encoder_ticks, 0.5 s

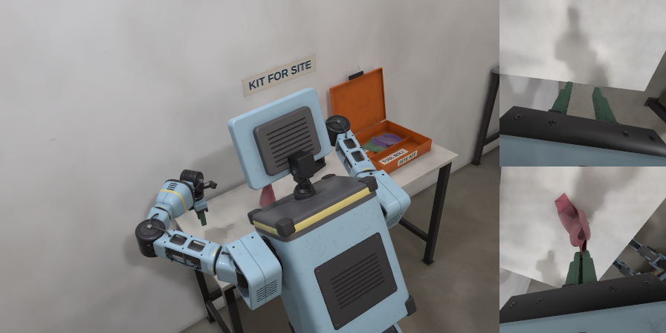R joints 137 20 -95 90 -72 92 -63, 506 -64 227, 0 0 -100, -74 -67 0, 3. L joints 128 44 -96 97 -83 91 -41, 531 236 152, 1 1 -100, -100 8 0, 37. Torso joints 399. Base. Camera -680 534 1213, 75 -34 -56, -49 -86 -13
3605,2280,968,3069,1233,3096,1327,3,3500,2548,960,3156,1102,3082,1578,37,399,0,0,2048

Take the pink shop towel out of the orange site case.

3541,2204,951,3170,1175,3014,1493,6,3499,2539,960,3128,1101,3084,1559,37,399,0,0,2048
